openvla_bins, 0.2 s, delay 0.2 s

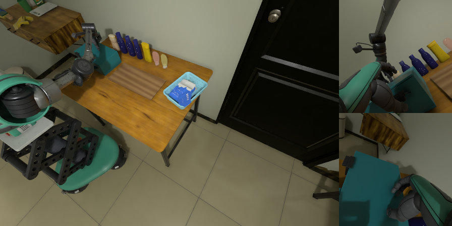R -532 -492 1157, 7 50 87, -44 -76 47, 37, tips 15 18 125, 24 69 125, 6 69 125, -10 40 66, -21 39 60. L -534 -338 1084, 48 -27 84, -29 85 44, 80, tips 15 1 124, 24 -94 125, 7 -94 125, -10 -40 66, -21 -39 60. Base. Camera 1528, -7 -51 -86

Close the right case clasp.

128 128 128 128 128 128 89 128 130 128 128 128 128 128 128 128 128 128 128 128 128 128 128 126 125 128 128 128 213 127 128 128 128 128 128 128 128 128 128 128 128 128 128 128 128 128 128
